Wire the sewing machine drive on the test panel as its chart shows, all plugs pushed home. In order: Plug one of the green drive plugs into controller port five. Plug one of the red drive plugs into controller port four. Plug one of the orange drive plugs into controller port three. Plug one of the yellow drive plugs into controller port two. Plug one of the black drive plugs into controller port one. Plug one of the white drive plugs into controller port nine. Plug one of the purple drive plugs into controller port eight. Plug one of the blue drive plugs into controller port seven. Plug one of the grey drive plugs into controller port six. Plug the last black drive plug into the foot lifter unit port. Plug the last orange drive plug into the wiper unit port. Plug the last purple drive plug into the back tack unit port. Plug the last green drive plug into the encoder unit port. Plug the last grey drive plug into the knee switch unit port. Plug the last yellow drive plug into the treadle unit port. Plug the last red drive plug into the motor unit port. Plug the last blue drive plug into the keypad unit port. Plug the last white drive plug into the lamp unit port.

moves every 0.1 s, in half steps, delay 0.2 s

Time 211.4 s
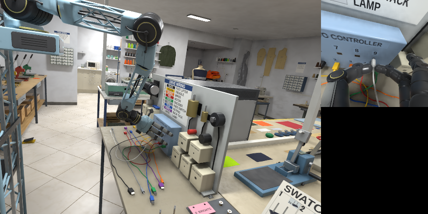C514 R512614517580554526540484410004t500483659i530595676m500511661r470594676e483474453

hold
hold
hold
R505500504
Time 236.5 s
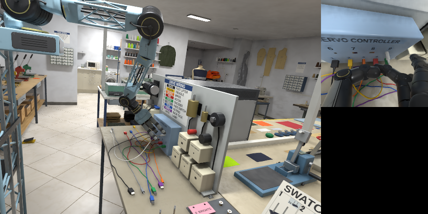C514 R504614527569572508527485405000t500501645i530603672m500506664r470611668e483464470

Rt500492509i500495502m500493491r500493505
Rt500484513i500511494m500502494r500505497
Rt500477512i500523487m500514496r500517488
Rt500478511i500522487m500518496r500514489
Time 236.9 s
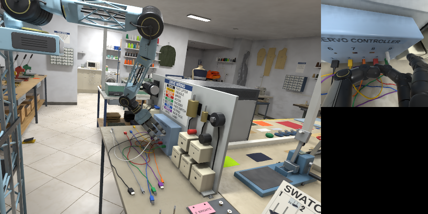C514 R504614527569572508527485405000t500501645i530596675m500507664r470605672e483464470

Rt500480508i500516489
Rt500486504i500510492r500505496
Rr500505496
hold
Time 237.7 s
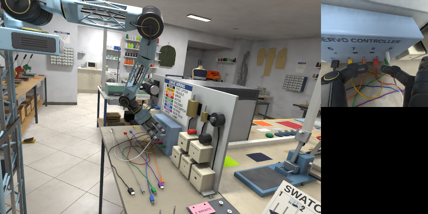C514 R504614527569572508527485405030t500473657i530624658m500525660r470621660e483464470

R497496500
R489492495
R488490494
R492494496
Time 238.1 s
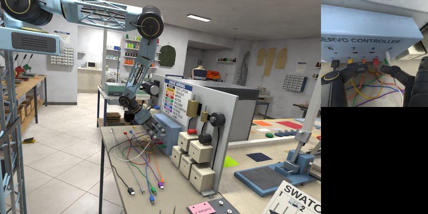C514 R504613527569572508527485405030t500472658i530624658m500526660r470625657e483464470

hold
hold
R489498495
R475498488
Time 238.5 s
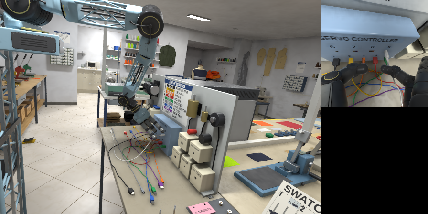C514 R502612527569572508527485405030t500472658i530624658m500526660r470625657e483463469

R455500480
R441500475
R431500470
R426500467
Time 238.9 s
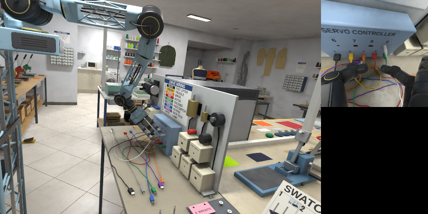C514 R496612524569572508527485405030t500472658i530624658m500526660r470625657e483464469

R429500469
R443500474
R460500481
R472502488
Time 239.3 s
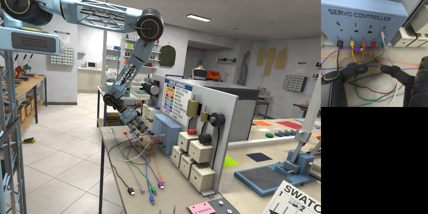C514 R482612518569572509527485405030t500472658i530624658m500526660r470625657e484467467

hold
R494500499
hold
hold
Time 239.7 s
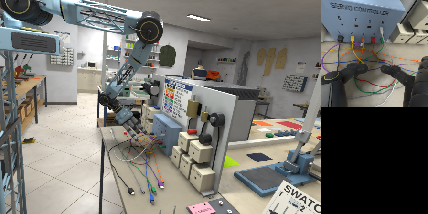C514 R477612516569572508527485405030t500472658i530624658m500526660r470625657e483470467

R500500500
R496494501500502500500t500504500m500497500
R486482505500504500500t500502499i500501499m500497499r500499500
R474464515500510503500t500508497i500498501m500488495r500496504
R465450530499518506500t500502500i500501499m500498500r500501500
R468450549499528506500t500502499i500501499m500496499r500501500
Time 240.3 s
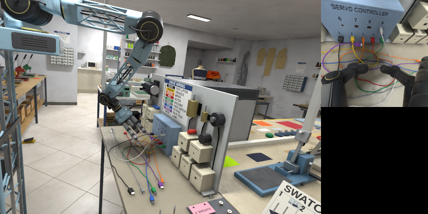C514 R476611516569572507526485405027t500474658i530624658m500524660r470624657e483469468

R481464567499534506500t500507497i500501499m500490496r500497502
R498484582499538508500t500500501i500504496m500501502r500501499e493520546
R513500593499538508500t500502500i500502498m500497500r500499500e493530546
R521514597501538509500t500497503i500505496m500507504r500503497e489542551
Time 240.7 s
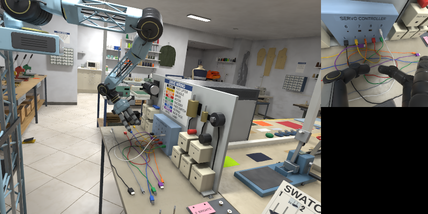C514 R470602524567574496510486402016t500478656i530621660m500517658r470624658e483466473

R527526598503538508500i500503497r500505496e486550556
R531542593503536508500t500498501i500505496r500503497e483560556
R535556585502530506500e478568556
R535566571503522505500r500505496e479566546
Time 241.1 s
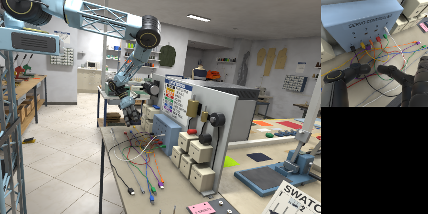C514 R474604543558578479484486402017t500478658i530622659m500518659r470619662e481474484

R531566552502516503500r500503497e479562536
R524556534503510500500r500506494
R516540520503504500500
R510522510503500500500r500505496
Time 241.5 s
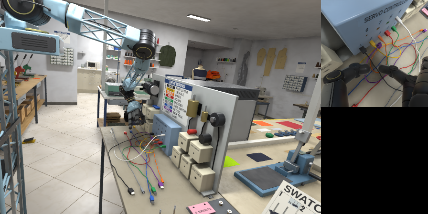C514 R480616558551581469467485407020t500477658i530625657m500520660r470620661e476488494

R505508504
hold
Rr500504496
hold
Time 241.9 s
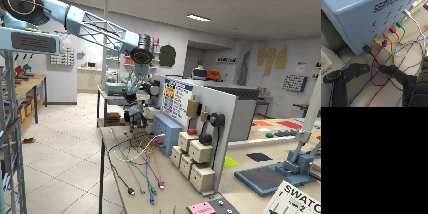C514 R482622560549581468464486408020t500477658i530625657m500520660r470621661e475492497

Rr500503497
Rr500504496
Rr500503497
R502500499r500503497
hold
Rr500503497
hold
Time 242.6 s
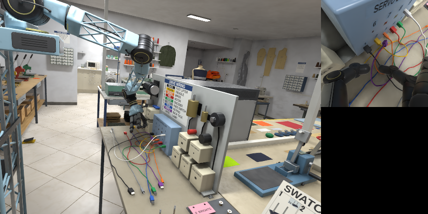C514 R482622561550581469465486407020t500477658i530625657m500520660r470621661e475492496

hold
R500512500r500503497
R498526501
R498536501r500503497
R498536501r500506495
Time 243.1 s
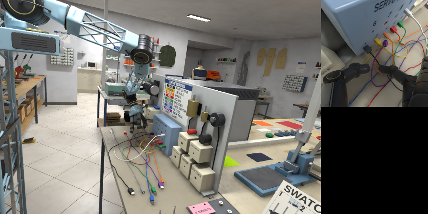C514 R483623560549581469465486407020t500477658i530625657m500520660r470619662e475492497

R498532501
R498526501
R498516501
hold
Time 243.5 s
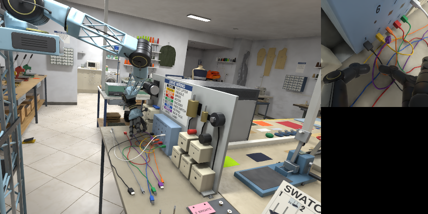C514 R482630561549581469465486408020t500477658i530625657m500520660r470623659e473497498

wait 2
Rt500504500m500497500
Rt500505500m500495500
hold
Rt500504500m500495500
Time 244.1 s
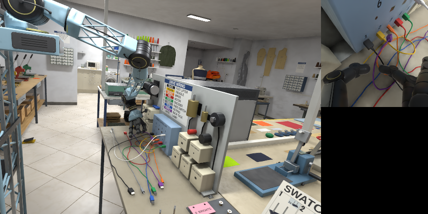C514 R482632561550581469465486407019t500477658i530625657m500520660r470624657e472499499

Rt500503500m500495500
Rt500503500m500495500
Rt500504500m500495500
Rt500504500m500495500
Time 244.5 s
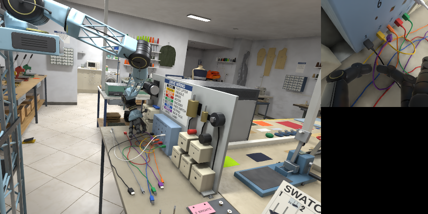C514 R482632561550581469465486407008t500482658i530625657m500514660r470624657e472499499

Rt500504500m500495500
Rt500504500m500495500
Rt500505499m500494499
Rt500506499m500494499
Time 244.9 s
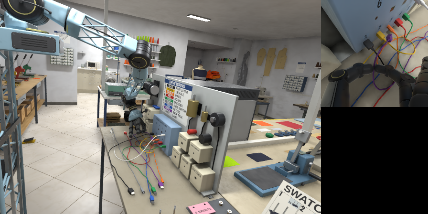C514 R482632561550581469465486407000t500486658i530625657m500509661r470624657e472499499

Rt500504497i500499501m500493496
Rt500511493i500495504m500482488r500497503
Rt500518487i500493506m500472479r500493506
Rt500519486i500493506m500471477r500491508
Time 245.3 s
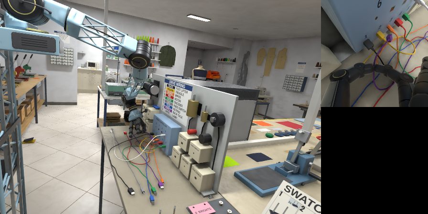C514 R482632561550581469465486407000t500487660i530625657m500508662r470624657e472499499

Rt500518487i500492506m500472478r500492507
Ri500492506r500492506
Ri500492506r500493505
Ri500492505r500495504
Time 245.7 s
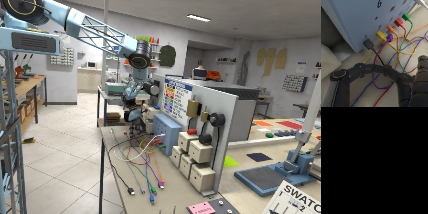C514 R482632561550581469465486407000t500488658i530617664m500506660r470616664e472499499

Ri500492505r500494504
R500498500i500493504r500496502
R500494500i500493504r500499501
R497486500500496500500i500494503
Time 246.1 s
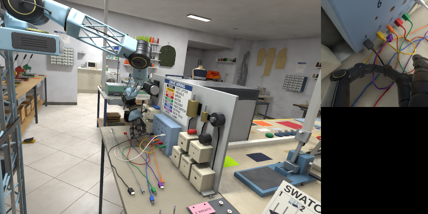C514 R482632561550581469465486407000t500488658i530607670m500506660r470609669e472499499

R492474499500492500500i500495502
R487462495500490500500i500496502
R484452494500486500500i500496502e514464485
R482444495500484500500i500496502
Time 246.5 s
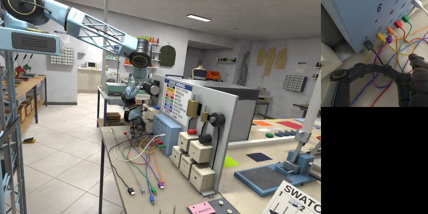C514 R482629561550581470467486407000t500488658i530599674m500506660r470605672e473496498

R478446496500480500500i500497501
R476452497500476500500t500519487
R472468498498472501500
R473486499498468501500
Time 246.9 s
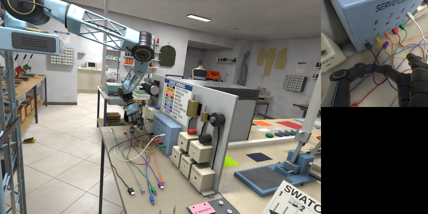C514 R478619560554581477478487403000t500488658i530595676m500506660r470606672e476487495

R472498502498466501500
R471504501498466501500
R470504502501466502500e502490496
R471504501501466502500e503492493
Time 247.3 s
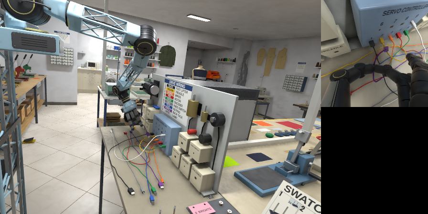C514 R473615560557581488500486401000t500488659i530595676m500506660r470606671e477481495

R472504502501466502500
R473504504501466502500
R472504502501464502500
R472504502500464500500
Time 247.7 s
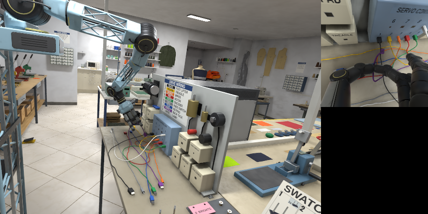C514 R467616561558582502523486404000t500488659i530595676m500506660r470606671e478478494

R474502501498464501500
R472504502500466503500
R472504502501466502500
R471504501501466502500
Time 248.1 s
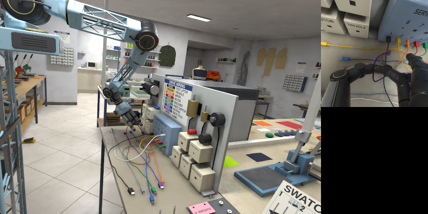C514 R461617562555582516546486413000t500488659i530595676m500506660r470606671e478475495

R475502503500464500500
R475504503498464501500e503488493
R473504504500466503500e503490491
R474504501500466503500
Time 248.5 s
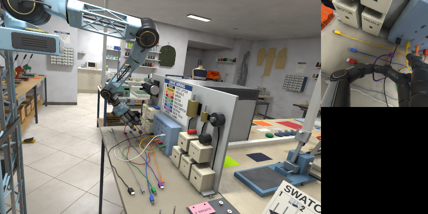C514 R456617562549582529566486426000t500488659i530595676m500506660r470606671e478472495

R474502501501464502500
R473504504500464500500
R476504504500468500500
R478504503498470501500
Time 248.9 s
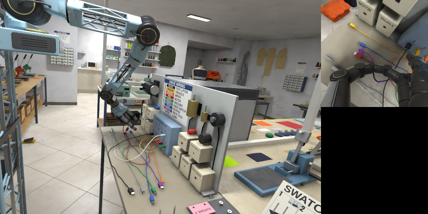C514 R450618563540583539582486445000t500488659i530595676m500506660r470606671e479469494

R481502501500474503500
R484500501501478502500
R488500501501484502500
R491500501500488500500
